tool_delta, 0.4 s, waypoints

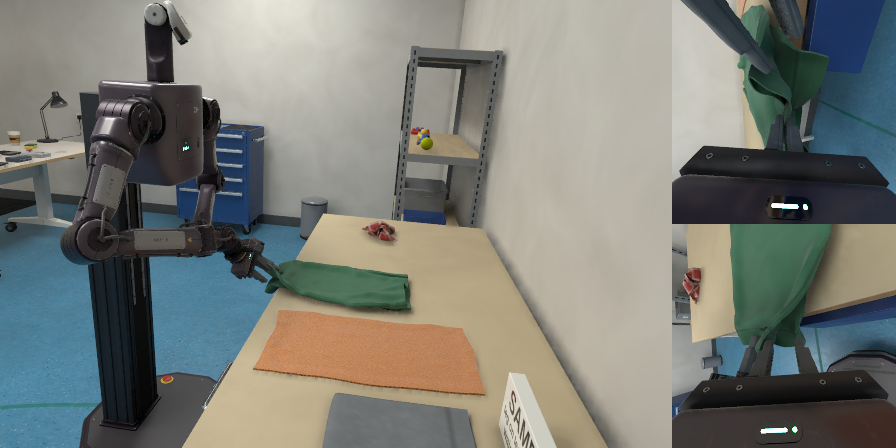R -187 583 1323, 51 69 51, -11 64 -76, 30. L -162 607 1415, 90 41 -13, -41 91 6, 3. Base. Camera 1417, 2 29 96, 100 -6 0

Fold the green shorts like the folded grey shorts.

R511507451500500500503 L501498501499500500497 B501500500
